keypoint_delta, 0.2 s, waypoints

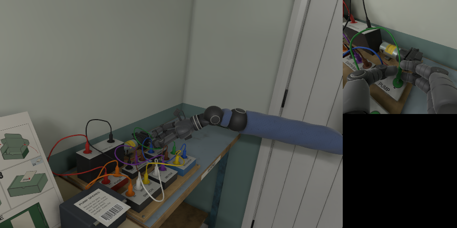R -40 418 850, -87 50 4, 4 -1 100, 4, tips 0 -16 158, 15 9 160, -15 13 160. Base. Camera 1304, 3 33 94, 100 -8 0

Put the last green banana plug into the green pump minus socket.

R507500500501500503501501494t500504499i500497499m500497499
